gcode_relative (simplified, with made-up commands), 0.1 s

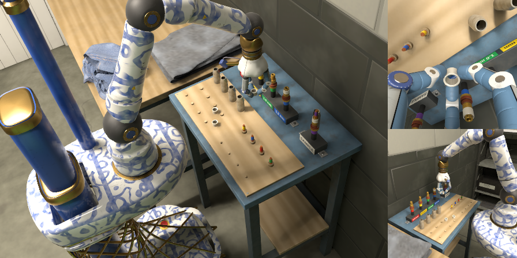R 494 6 138, 0 0 -100, 91 42 -1, 16, tips 0 -17 146, 14 7 146, -14 8 146. Base. Camera 1 -877 1101, 19 65 -74, 89 -43 -14

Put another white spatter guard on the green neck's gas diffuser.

G91 G1 X19.5 Y8.5 Z6.0 A0.2 B0.0 C3.0 S1.5
